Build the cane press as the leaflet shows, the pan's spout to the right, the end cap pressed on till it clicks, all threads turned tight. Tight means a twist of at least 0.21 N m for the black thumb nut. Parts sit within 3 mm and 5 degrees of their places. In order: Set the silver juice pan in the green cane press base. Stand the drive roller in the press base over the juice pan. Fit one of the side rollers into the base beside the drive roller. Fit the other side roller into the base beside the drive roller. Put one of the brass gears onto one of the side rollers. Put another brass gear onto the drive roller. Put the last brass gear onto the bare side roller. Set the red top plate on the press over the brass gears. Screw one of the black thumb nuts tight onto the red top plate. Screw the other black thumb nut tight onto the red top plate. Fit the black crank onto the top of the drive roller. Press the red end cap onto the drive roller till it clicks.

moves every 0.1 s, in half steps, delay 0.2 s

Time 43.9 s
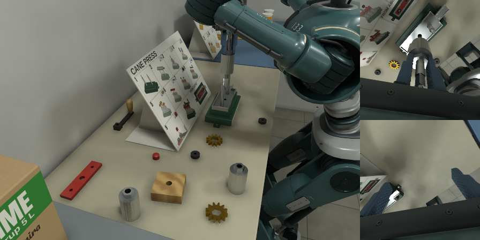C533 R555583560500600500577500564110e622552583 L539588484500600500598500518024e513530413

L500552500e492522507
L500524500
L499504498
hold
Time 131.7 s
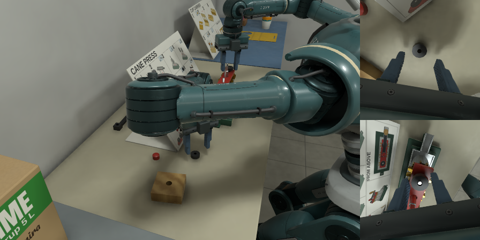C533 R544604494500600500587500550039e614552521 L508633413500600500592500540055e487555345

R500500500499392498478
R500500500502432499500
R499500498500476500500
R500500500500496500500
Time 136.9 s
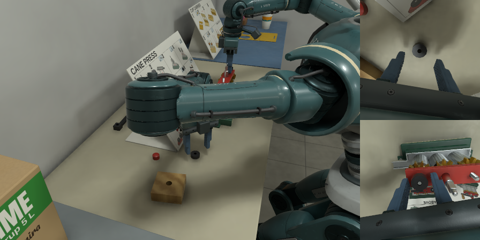C533 R544605494500600500513500401039e614548521 L508633413500600500592500540055e487555345

R500500500502382499500
R500500500501382497500e498506501
R500500500499382498500
R500500500500384500500
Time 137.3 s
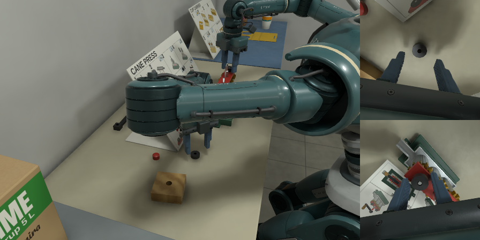C533 R544605494500600500578500437039e614550521 L508633413500600500592500540055e487555345

R500500500500382500500
R500500500502384499500
R500500500502384499500e497500499
R500500500499384498500
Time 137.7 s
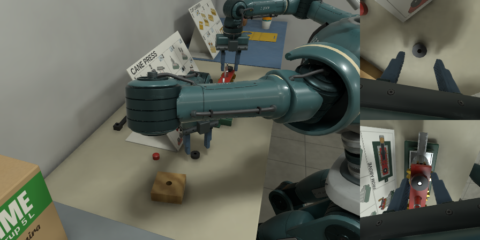C533 R544605494500600500598500519039e614553521 L508633413500600500592500540055e487555345

R500500500499384498500
R500500500500390500478
R500500500500430500500
R500500500500474500500
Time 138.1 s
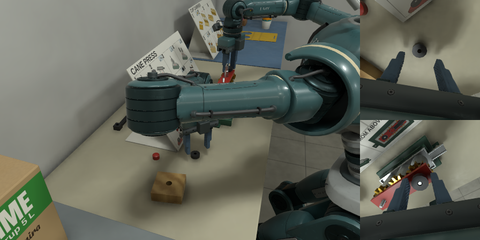C533 R544605494500600500550500586036e614554522 L508633413500600500592500540055e487555345

hold
R500500500502508499500
R500500500500550500500
R500500500500592500500
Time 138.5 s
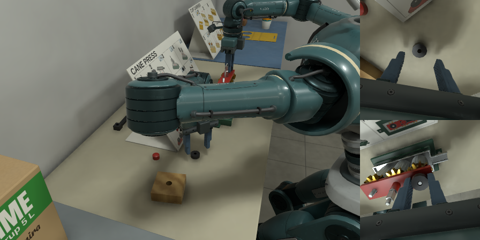C533 R544605494500600500546500589028e613554522 L508633413500600500592500540055e487555345

R500500500500612500500
R500500500500616500500e502488499
R500500500501618502500
R500500500501618502500
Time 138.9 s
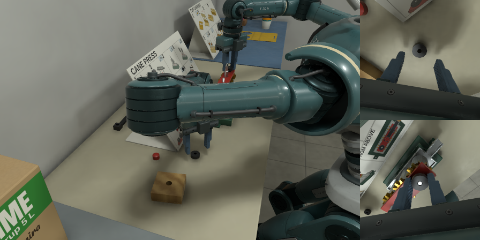C533 R544605494500600500593500537028e613553521 L508633413500600500592500540055e487555345

R500500500499616503500
R500500500499616503500e504486499
R500500500499618503500
R500500500501618502500
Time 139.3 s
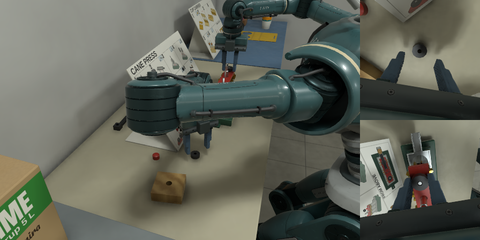C533 R544605494500600500582499443028e614551521 L508633413500600500592500540055e487555345

R500500500501616502500
R500500500501618502500
R500500500501618502500
R500500500500618500500e499486496
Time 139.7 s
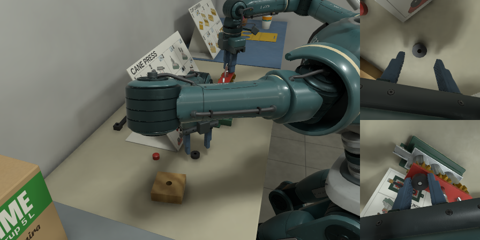C533 R544605494500600500509500400028e614549521 L508633413500600500592500540055e487555345

R500500500500616500500
R500500500500618500500
R500500500499618503500e500482496
R500500500499616503500
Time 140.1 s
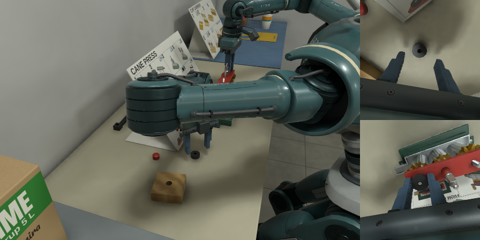C533 R544605494500600500429500429028e614546520 L508633413500600500592500540055e487555345

R500500500499616503500
R498500501498618501500
R498500501499618503500
R498500501501618502500
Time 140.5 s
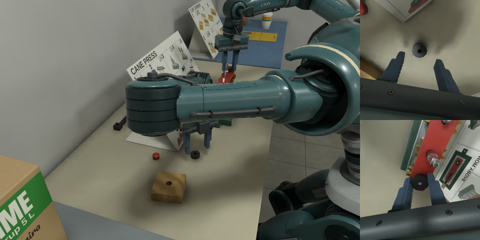C533 R544605494500600500400500497028e614543519 L508633413500600500592500540055e487555345

R500500500501616502500e500480494
R500500500501610502500
R500500500501568502500
R498500501501526502500
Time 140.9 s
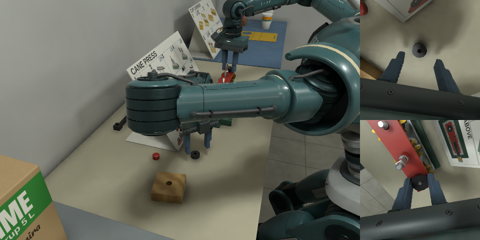C533 R544605494501600500437500578028e614539518 L508633413500600500592500540055e487555345

hold
hold
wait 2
R500500500501500502511
hold
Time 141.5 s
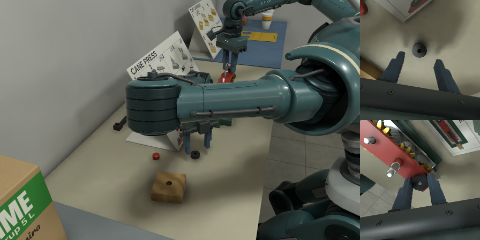C533 R544605494500600500441500581028e614539518 L509633413500600500592500540055e487555345

hold
R500500500
R500500500500474500500
R500500500499426498500
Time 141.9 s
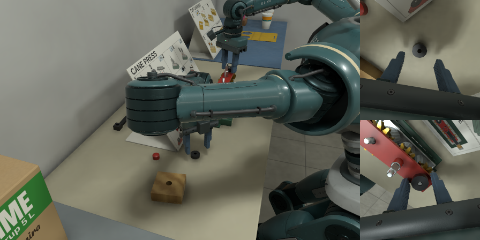C533 R544605494500600500441500581039e614539518 L508633413500600500592500540055e487555345

R500500500501394497500
R500502500502384499500
R500500500500382500500
R500500500500384500500e501510504
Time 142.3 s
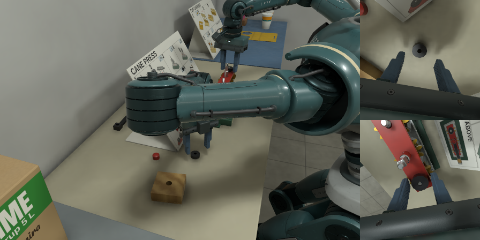C533 R543605494500600500403500525039e614542519 L508633413500600500592500540055e487555345

R500500500500384500500
R500500500502382499500
R500500500502382499500
R500500500500382500500
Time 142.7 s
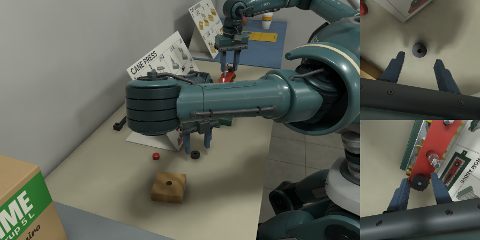C533 R544605494500600500412500452039e614545520 L508633413500600500592500540055e487555345

R500500500500382500500
R500502500500384500500
R500500500502384499500e498508501
R500500500502382499500
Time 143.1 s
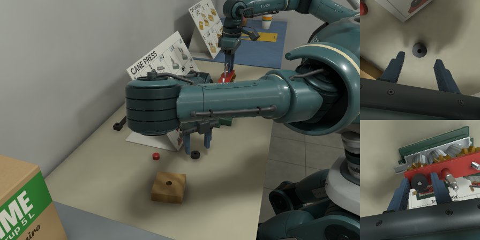C533 R543605494500600500491500400039e614548521 L508633413500600500592500540055e487555345

R500500500500382500500
R500500500499382498500
R500500500502382499500e498506501
R500500500502382499500
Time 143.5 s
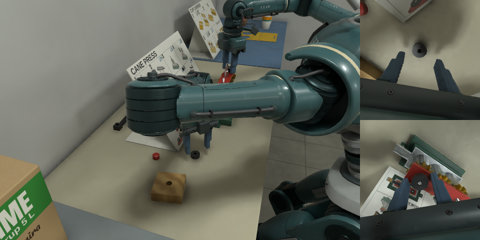C533 R544605494500600500571500429039e614551521 L509633413500600500592500540055e487555345

R500500500500384500500
R500502500499384498500
R500502500502382499500
R500500500502382499500
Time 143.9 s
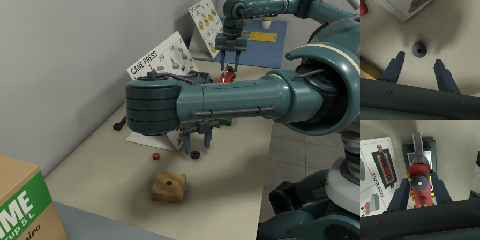C533 R544605494500600500600500509039e614553521 L508633413500600500592500540055e487555345

R500498500500382500500e500502500
R500500500499382498500
R500500500502408499478
R500500500500456500500
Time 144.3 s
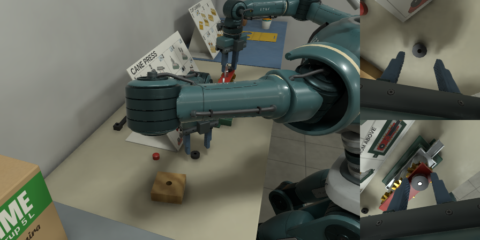C533 R543605494500600500566500575039e614554522 L508633413500600500592500540055e487555345

hold
hold
hold
hold
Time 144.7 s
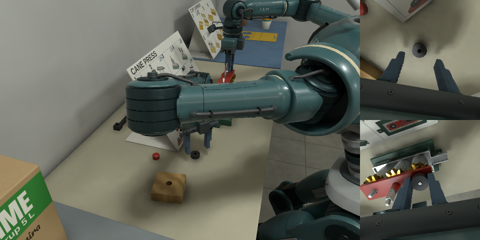C533 R543605494500600500540500592028e614554522 L508633413500600500592500540055e487555345

R500500500500526500500
R500500500500572500500
R500500500500604500500
R500500500500614500500e502490499
R500500500500616500500
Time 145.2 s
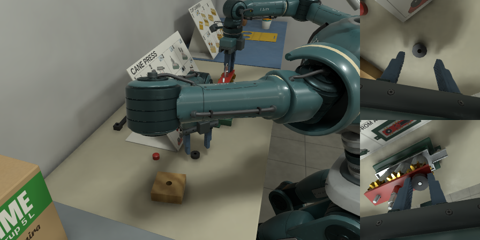C533 R544605494500600500569500573028e614554522 L508633413500600500592500540055e487555345

R500500500500616500500
R500500500499616503500
R500500500499616503500e504484499
R500500500501616502500
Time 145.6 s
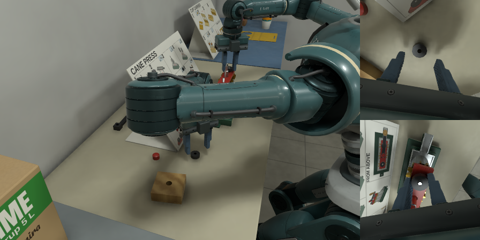C533 R544605494500600500600500496028e614552521 L508633413500600500592500540055e487555345

R500500500501616502500
R500500500501618502500
R500500500501616502500
R500500500501616502500
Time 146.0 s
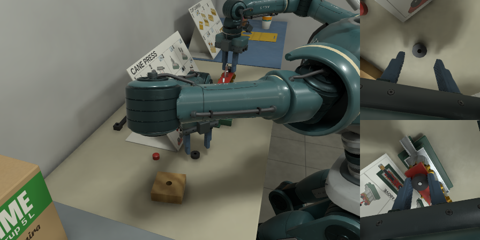C533 R544605494501600500553500415028e614549521 L508633413500600500592500540055e487555345

R500500500501616502500
R500500500501616502500e501484497
R500500500501618502500
R500500500501616502500
